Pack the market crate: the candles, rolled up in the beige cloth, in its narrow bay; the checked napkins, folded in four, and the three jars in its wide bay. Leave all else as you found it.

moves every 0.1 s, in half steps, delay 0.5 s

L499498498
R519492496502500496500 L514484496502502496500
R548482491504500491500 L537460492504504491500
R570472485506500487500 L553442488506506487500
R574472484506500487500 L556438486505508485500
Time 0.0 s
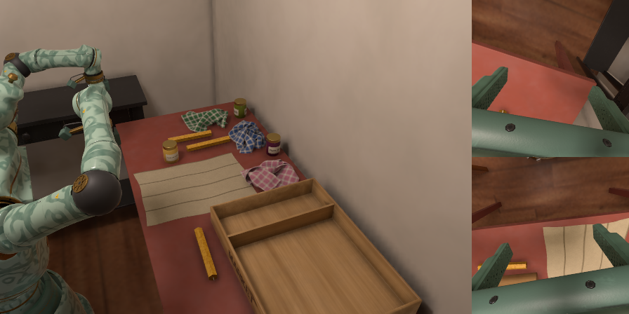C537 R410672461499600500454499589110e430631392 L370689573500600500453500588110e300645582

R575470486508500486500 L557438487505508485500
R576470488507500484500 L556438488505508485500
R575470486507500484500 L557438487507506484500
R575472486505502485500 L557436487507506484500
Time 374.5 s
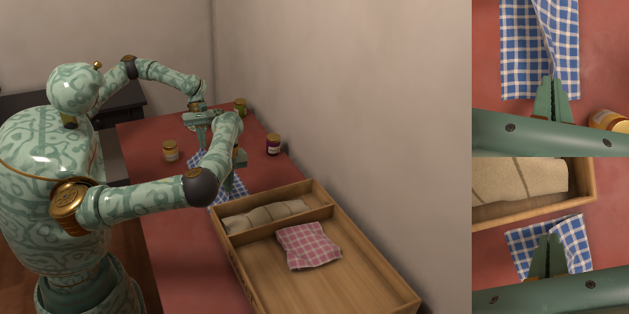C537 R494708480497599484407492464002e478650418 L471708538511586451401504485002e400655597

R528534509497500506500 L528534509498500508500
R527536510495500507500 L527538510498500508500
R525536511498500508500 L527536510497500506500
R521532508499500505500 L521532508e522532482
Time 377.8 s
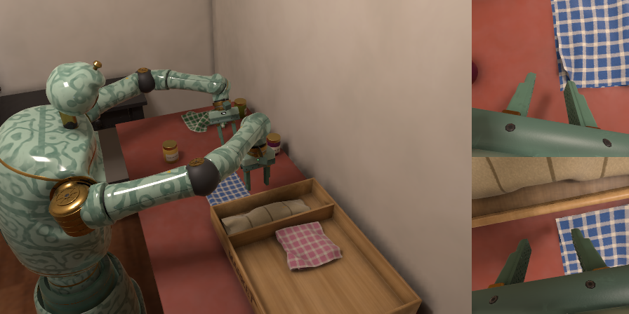C537 R515708490503600492410500457056e478653432 L492709553518587453402516493040e411663590

R474498515501464502500 L475482529514528492500
R473498518501464502500 L475482529514530492500
R474496515501462502500 L475480529512530493500
R474496515501462502500 L476482530512528493500
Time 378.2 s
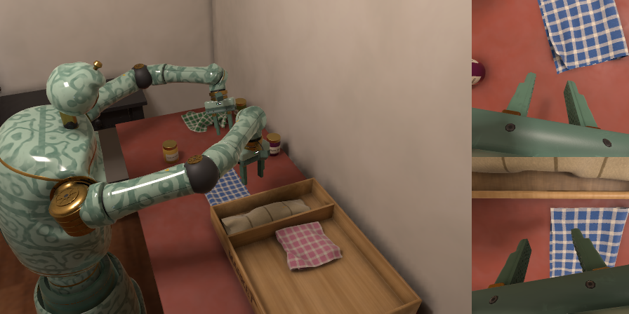C537 R511706493503600494420499440056e477651431 L488705558515589457403521510040e409661592

R474498515499464503500 L476482530514528492500
R472498516499464503500 L475482529514528492500
R474498515501462502500 L475480529514528492500
R474498515502462503500 L477480528514528492500
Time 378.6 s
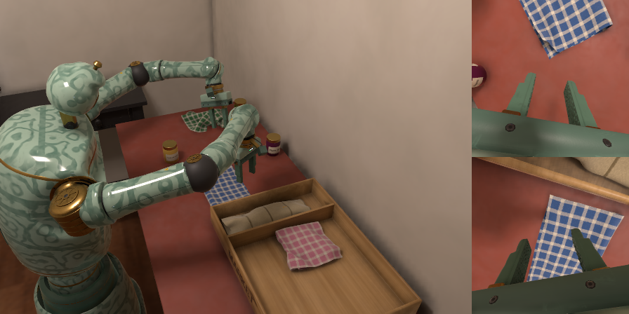C537 R506706497503600496442499418056e477650431 L483701565512592463410526535040e405659594

R474498515502464503500 L477482528514530492500
R474498515501464502500 L478482529512530493500
R474496515501464502500 L476482530512528493500
R472496516501462502500 L476480530514528492500
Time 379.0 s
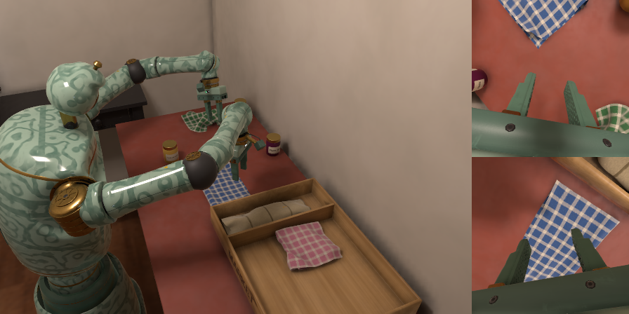C537 R501706500503600497463498407056e477650433 L478698571511594469419527552040e402658596

R472498516501462502500 L476482530514528492500
R474498515501464502500 L478480529514528492500
R474498515499464503500 L478480529514528492500
R474498515501462502500 L477480528514528492500
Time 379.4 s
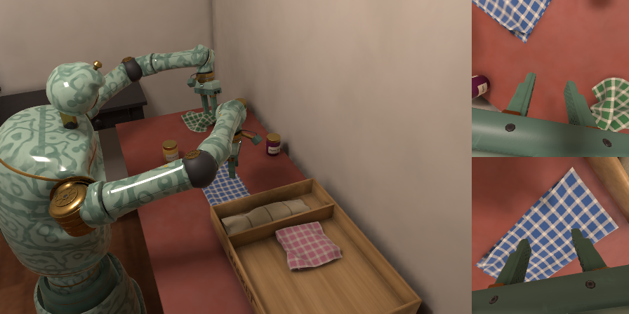C537 R496706503502600498489499401056e476649433 L474694577511596475434526570040e399657598

R476498514501464502500 L477482528512528493500
R484498509501478502500 L485488518509518495500
R493498504
hold
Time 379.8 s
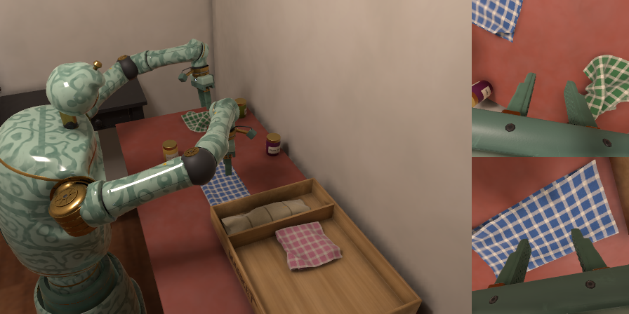C537 R491705506501600499516499401056e476648435 L469690583512598482451522585040e394656600

R499498498500500500500
R497500499
R498520504
R498544508
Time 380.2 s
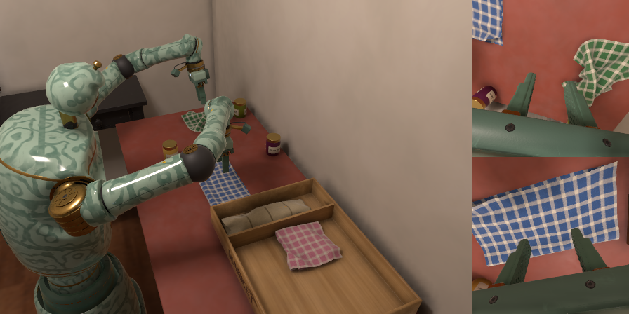C537 R487705509500600500536500407056e475648437 L466687588515598487466517593040e390656602

R498558513500498500500
R498560513
R498560513
R498556513
